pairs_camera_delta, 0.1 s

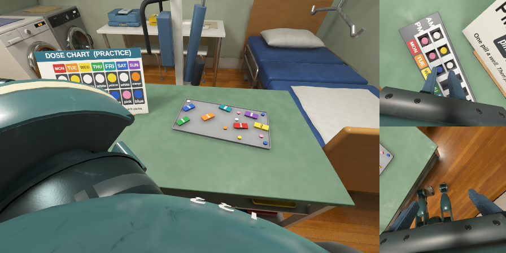R 372 78 139, 0 68 73, 71 51 -48, 110. L -556 7 608, -18 52 83, 72 -51 48, 25. Base. Head 45 47. Camera 500, 0 -68 -73

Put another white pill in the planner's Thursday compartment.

R: position x=+0 y=+0 z=+0 | L: position x=+36 y=-10 z=-5 rotation rx=+0.4 ry=-0.2 rz=+0.3 | base forward=+0 left=+0 turn_left=+0.0
